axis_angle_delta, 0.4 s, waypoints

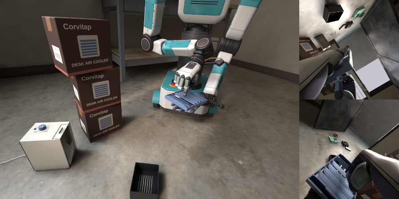R 353 -16 309, 15 -7 -99, 86 -48 16, 0, tips 22 45 80, 18 49 119, 6 36 87, -8 32 78, -19 32 71. L 366 19 332, 47 -21 86, -62 62 49, 26, tips 55 -104 74, 27 -140 93, 4 -151 96, -17 -142 92, -40 -120 81. Camera 919 -44 575, -85 -19 -49, -24 97 5

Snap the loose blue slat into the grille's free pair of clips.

right position: 0.0 0.0 -0.5; rotation: 0.90 0.08 -0.42 0.1; thumb: 0.0 0.0 0.0; index: 0.0 0.0 0.0; middle: 0.0 0.0 0.0; ring: 0.0 0.0 0.1; little: 0.0 0.0 0.0
left position: 0.0 0.0 0.0; gripper: 2.6; thumb: 0.0 0.0 0.0; index: 0.0 0.0 0.0; middle: 0.0 0.0 0.1; ring: 0.0 0.1 0.1; little: 0.0 0.0 0.0
